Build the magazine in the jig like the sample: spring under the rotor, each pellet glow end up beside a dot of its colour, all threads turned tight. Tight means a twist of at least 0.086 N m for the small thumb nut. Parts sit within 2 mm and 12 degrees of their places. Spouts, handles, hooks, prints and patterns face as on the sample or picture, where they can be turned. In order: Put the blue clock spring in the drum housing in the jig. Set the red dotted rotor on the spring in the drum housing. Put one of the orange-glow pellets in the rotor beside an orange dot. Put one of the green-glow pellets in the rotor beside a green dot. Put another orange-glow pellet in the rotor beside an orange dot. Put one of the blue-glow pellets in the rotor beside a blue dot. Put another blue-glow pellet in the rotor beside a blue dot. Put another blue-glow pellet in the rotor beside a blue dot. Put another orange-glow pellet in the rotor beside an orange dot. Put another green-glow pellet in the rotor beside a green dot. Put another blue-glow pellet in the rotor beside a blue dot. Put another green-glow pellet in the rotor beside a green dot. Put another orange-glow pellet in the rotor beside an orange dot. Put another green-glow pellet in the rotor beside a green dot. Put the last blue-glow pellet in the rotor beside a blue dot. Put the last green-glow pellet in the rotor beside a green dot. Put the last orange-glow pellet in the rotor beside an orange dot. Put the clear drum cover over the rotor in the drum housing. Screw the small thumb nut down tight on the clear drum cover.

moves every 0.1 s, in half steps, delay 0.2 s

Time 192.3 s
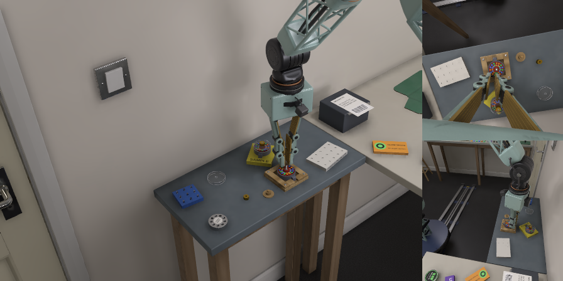C537 R538737534500600500405500468012e576571458

R408496489501466499540
R399498487501464499528
R394500486500464500500
R396502487500466503500
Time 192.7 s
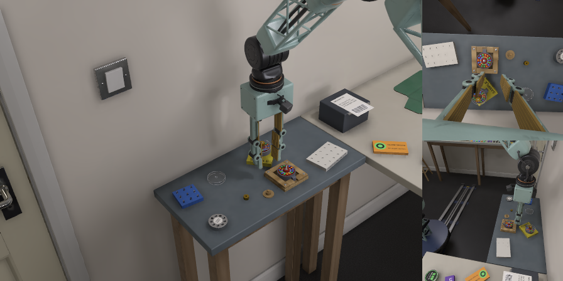C537 R523734533500600500415500447057e568572455

R396502487500466503500
R399506487501466501500
R414516489501464501500
R434524493501466504500
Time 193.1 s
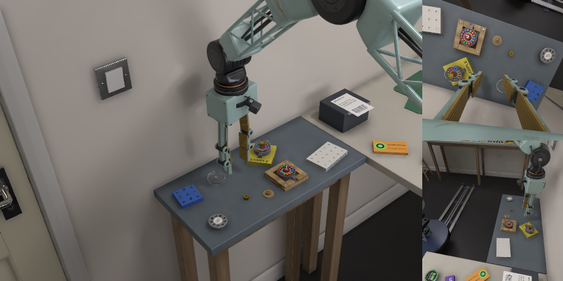C537 R500734530501600499432500427064e555580452

R462530497501472504500
R486532499501482504500
R500520500500490503500
hold
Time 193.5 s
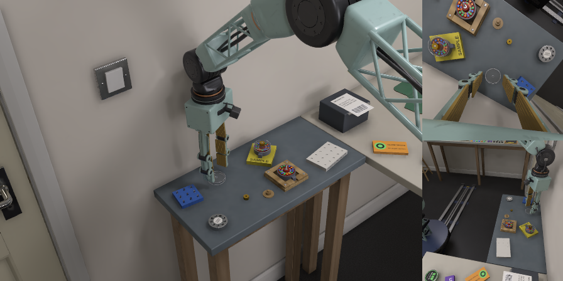C537 R488740529501600500451500413064e546588451

hold
hold
R500510500
R500516500
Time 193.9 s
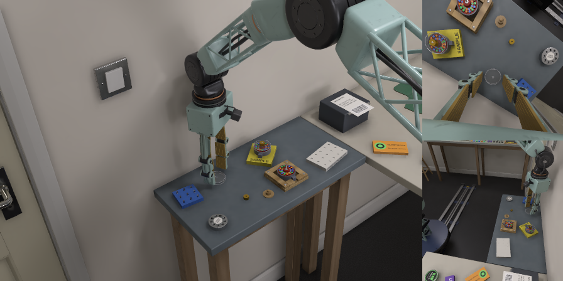C537 R488741529500600500453500412064e546590451

R500516500
R501508499
R500504500
hold
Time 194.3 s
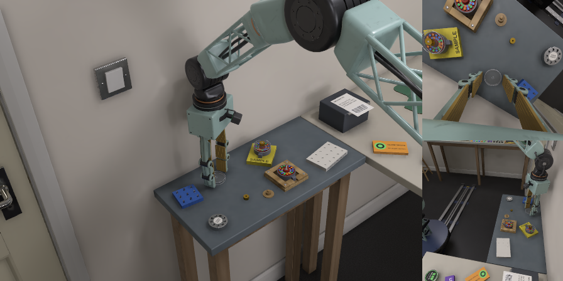C537 R488744529500600500453500412064e546591452

hold
R500500500500500500484
hold
hold
hold
